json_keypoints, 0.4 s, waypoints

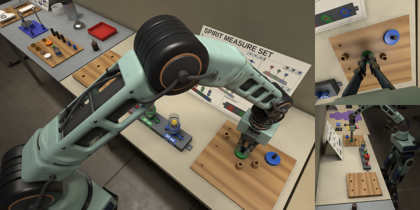R 491 -347 896, 0 -1 -100, -13 -99 1, 10. Base. Camera 72 -305 1587, 48 39 -78, 56 -83 -6
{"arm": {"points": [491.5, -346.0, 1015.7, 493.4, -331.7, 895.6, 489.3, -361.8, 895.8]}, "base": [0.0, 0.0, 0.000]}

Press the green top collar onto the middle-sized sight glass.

{"arm": {"points": [501.6, -291.0, 1076.3, 502.9, -281.9, 956.2, 500.2, -301.8, 956.4]}}
